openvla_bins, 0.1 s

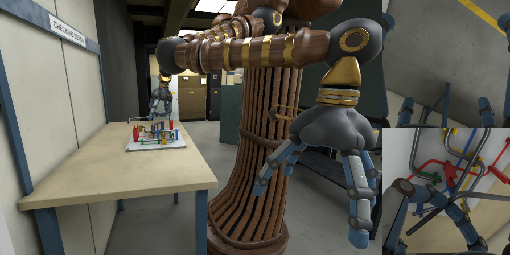R -201 -71 1160, -19 95 26, -96 -24 16, 2, tips 0 -10 161, 140 0 161, 0 11 161, -141 0 162. L 248 135 377, -8 97 22, 4 -21 98, 195, tips 0 110 179, 110 0 179, 0 -110 179, -110 0 179. Base. Camera 344, 0 -97 -24

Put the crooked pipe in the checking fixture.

137 128 131 127 133 131 0 128 128 128 128 128 128 128 128 128 128 128 128 128 128 128 128 128 128 255 128 128 128 128 128 128 128 128 128 128 128 128 128 128 128
